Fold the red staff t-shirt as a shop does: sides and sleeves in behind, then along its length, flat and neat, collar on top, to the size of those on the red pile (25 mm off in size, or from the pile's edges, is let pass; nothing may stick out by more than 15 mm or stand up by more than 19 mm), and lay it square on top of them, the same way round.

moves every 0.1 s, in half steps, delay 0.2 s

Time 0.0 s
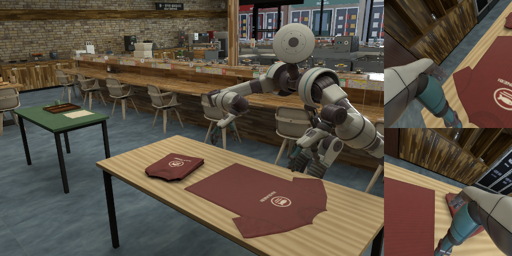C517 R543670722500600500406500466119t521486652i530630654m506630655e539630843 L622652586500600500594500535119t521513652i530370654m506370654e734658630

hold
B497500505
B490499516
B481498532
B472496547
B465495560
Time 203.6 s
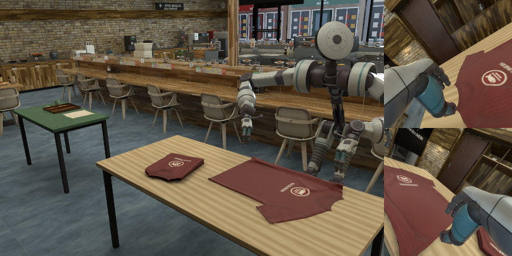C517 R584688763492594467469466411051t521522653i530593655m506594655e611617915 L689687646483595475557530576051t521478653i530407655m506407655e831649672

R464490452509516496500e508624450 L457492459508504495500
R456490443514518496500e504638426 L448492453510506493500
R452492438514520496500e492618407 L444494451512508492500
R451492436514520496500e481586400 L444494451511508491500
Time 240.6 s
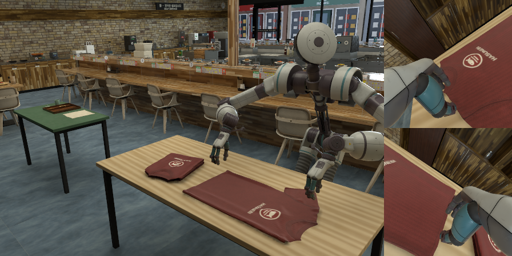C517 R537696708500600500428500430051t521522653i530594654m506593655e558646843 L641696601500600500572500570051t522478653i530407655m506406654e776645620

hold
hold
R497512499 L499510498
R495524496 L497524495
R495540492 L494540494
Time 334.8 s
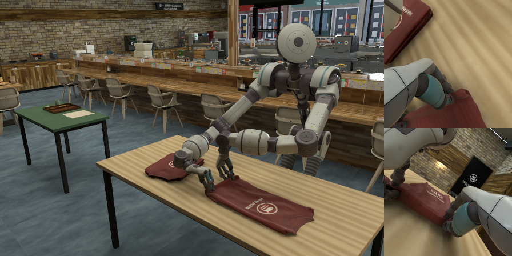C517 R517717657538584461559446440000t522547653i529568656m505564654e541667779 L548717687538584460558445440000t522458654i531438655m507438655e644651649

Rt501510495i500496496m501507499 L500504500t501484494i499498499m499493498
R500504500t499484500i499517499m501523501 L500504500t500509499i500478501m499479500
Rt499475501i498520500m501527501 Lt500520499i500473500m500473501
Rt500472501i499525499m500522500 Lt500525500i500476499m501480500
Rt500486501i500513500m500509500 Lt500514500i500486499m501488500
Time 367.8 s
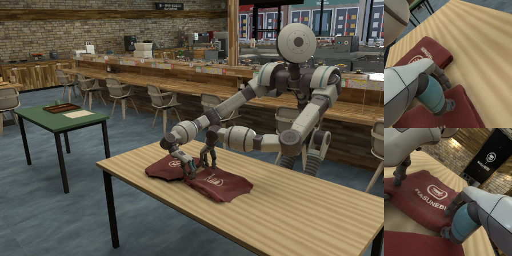C517 R488715696516597483568477430042t521527653i530589654m506589654e528656805 L520715728516597483568477430042t521474653i530411655m506412654e628657667

R500498500t500499500 L502496499501500502500
R502498499501500502500 L500496500
R502496499t500500499 L500496500503500501500
Rt500501500
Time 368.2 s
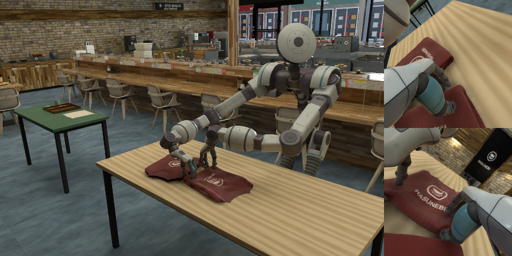C517 R488714696515598485568478430043t522526653i530590655m506590655e528655805 L520714728515598484568478430043t522474653i530410654m506411655e629657667

R500498500
hold
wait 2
R500494500501500502500e494490506 L500492500
R500486500 L500486500501500502500
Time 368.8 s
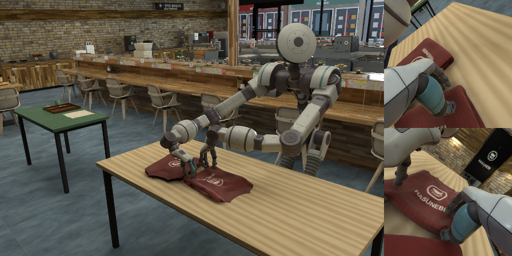C517 R488713696515598485568479430042t522527653i530589655m506590655e527655805 L520714728515598485568479430043t522474653i530410654m506411655e629657667

R498476501501500502500 L500478500
R499474503504500502500 L500474500502500503500
R498468501 L498468501502500503500
R500466500504500502500 L500468500504500502500
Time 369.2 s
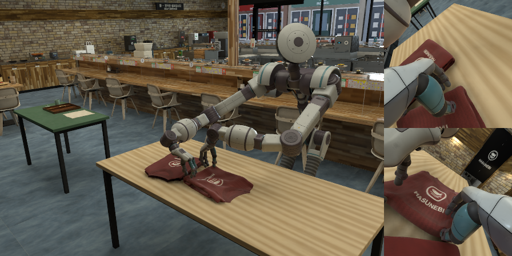C517 R488710696514598486568480429042t522527653i530589655m506590655e526653807 L520710728514598486568480430043t522474653i530410654m506411655e629656666

R500466500502500503500 L500466500504500502500e503488486
R502466499503500505500 L502466499505500504500e505488485
R502466499505500504500 L502464499505500504500
R501464497504500502500 L501466497504500502500
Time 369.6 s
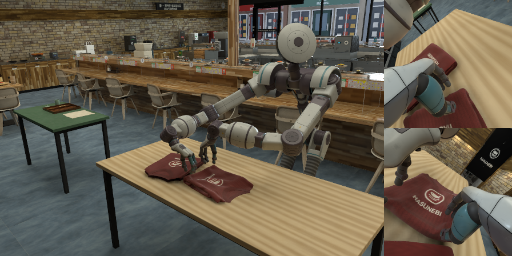C517 R488702696511599488569484429042t522527653i530589655m506590655e524650808 L520702728511599489569484429043t522474653i530410654m506411655e630654663

R501468497504500502500 L501468497504500502500
R502472499504500502500 L502472499502500503500
R502478499 L502478499502500503500
R502484499501500502500 L502484499
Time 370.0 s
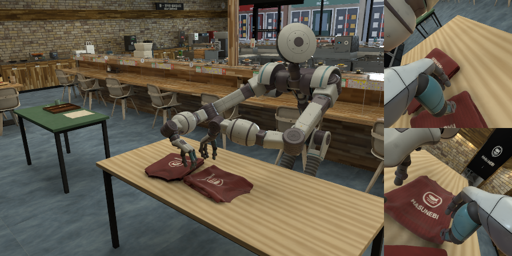C517 R488696696509599491569488429042t522527653i530589655m506590655e523647808 L520696728509599491569487429043t522474653i530410654m506411655e631653661

R502490499501500502500 L500492500503500501500
L500496500
hold
hold
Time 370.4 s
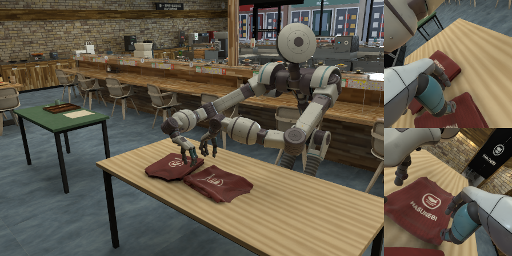C517 R488693696507599492569489428042t522527653i530589655m506590655e522646809 L520693728507599492569489428043t522474653i530410654m506411655e632653660

R502500499t500498500i500501500m500501500 L502500496500496500500t500502500i500498500m500497499
R504502499t500494500i500505500m500505500 L505500492500492500500t500505500i500495500m500494499
R507504500t500491500i500508500m500508500 L508500487501490502500t500509500i500491500m500491500
R510504501501500502500t500490500i500510500m500510500 L511500483501486502500t500510500i500490500m500490500
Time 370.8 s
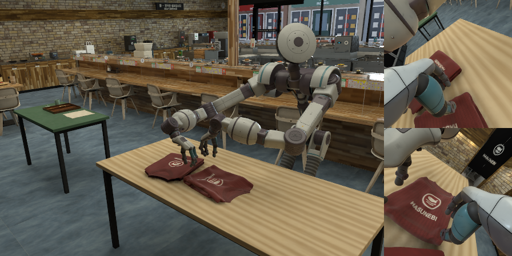C517 R488693696507599492569489428046t522525653i530591655m506591655e522646809 L521693727508599493571489431047t521476653i530408654m506408654e632653660

R513506501501502502500t500489500i500511500m500511500 L515500479499482503500t500511500i500489500m500489500
R514506500t500489500i500511500m500511500 L516500473499478503500t500511500i500489500m500489500
R517508501503502501500t500489500i500511500m500511500 L520500468502474503500t500511500i500489500m500489500
R517508501t500491500i500508500m500508500 L521500463502472503500t500511500i500490500m500489500
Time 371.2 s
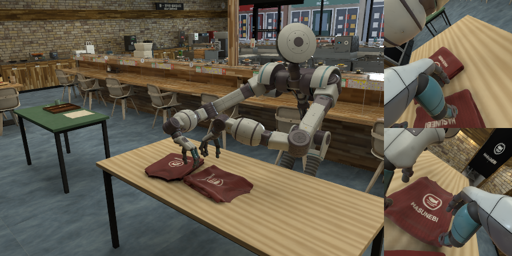C517 R491694696507600493568490428073t521512653i530605655m506605655e523647811 L524693722507600494580491440074t521489653i530394655m506394654e638655656

R520508501501502502500 L523502461502470503500t500511500i500490500m500489500
R520508501 L520500461501470504500t500511500i500490500m500489500
R520510501501502502500e500500514 L520500461501470504500t500511500i500491500m500490500e542510480
R520510501 L517500460501470504500t500510499i500490499m500490500e540510481
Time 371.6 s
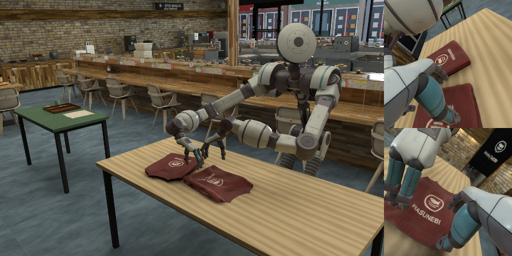C517 R495696696505600494568492427089t521503653i530613655m506613655e524648813 L528693714505600497591494459103t521503653i530380655m506380654e648659652

R520508501503502501500 L516500459502470503500i500494499m500493500
R520510501 L518502457502470503500i500497499
R519508500501502502500 L518500457501470504500
R519508500 L517500456499470503500t500501500
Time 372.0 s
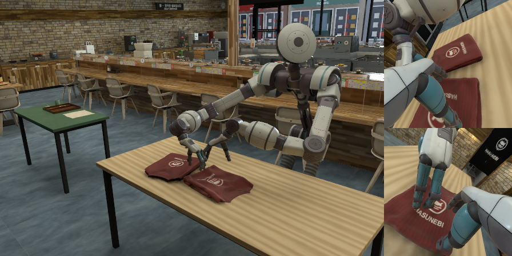C517 R500698696504600496567494426090t521503653i530613655m506613655e524649815 L532693704501600500599498483119t521513652i530371654m506370655e656661649

R520508501501502502500 L513502458501470502500
R520510501 L513506458500470500500
R520510501503502501500 L513510454497470499500
R519510504 L510510446497468499500
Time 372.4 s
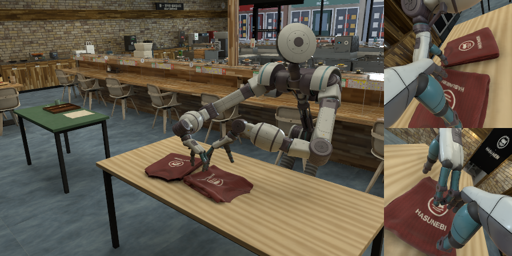C517 R503700696503600497565495424090t521503653i529614655m506613655e524650817 L535693697500600501600500502119t521514652i530371653m509370655e662665648

R520512509498500501500 L509514437500464500500m492498500
R521512515495496503500 L507516426503458498500m488498499e521508499
R523512521491492504500i504494501 L506520415505452497500m484497499e519508500
R525512524486490504500i506491502 L504522404509444496500i497498500m480496499e518512502
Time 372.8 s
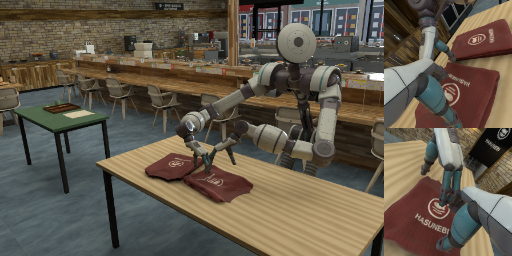C517 R507701694503600505559502419093t521503653i524620653m506613655e524650815 L538696691498600495599503516119t521514652i535372654m521373655e666667648

R527516530i509489503 L503528395513438494500m475495499
R497498502497498499500i510487504 L499496506502504499500t500498501i493499500m470497499
Ri511485504 L494488513m465497499
Ri506488502 Lm478499498
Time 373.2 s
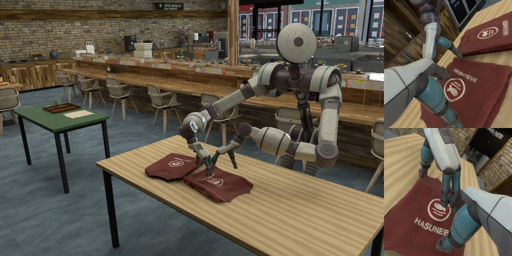C517 R509702693504598517553512416092t521503653i528616654m506613655e523648809 L540699688493599486599509513119t521513652i535373655m512373655e671667646

Ri501497500 Li499500500m496499499
L497500488i499500500m497497499
L502502484t500502499i499499499m498495499
R500500507i502497501 L508502487i499498499m496493499
